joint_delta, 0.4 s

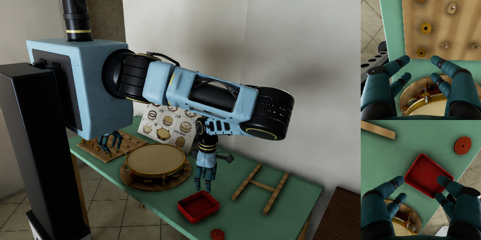R joints 69 67 -108 125 -121 65 43, 323 -242 113, 0 0 -100, -92 -39 0, 56, tips 19 -36 131, 19 36 131, -19 35 131, -19 -36 131. L joints 23 79 -71 125 -131 60 59, 273 302 71, 0 0 -100, 100 6 0, 35, tips 19 25 131, 19 -27 132, -19 -27 131, -19 27 132. Torso joints 861. Base. Camera -268 -658 651, 68 62 -38, 67 -74 0

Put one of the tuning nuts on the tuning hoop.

R500500500500500500500499t500500500i500500500m500500500r500500500 L506487481486487491505495t500499499i500504500m500503500r500496500 B500500500
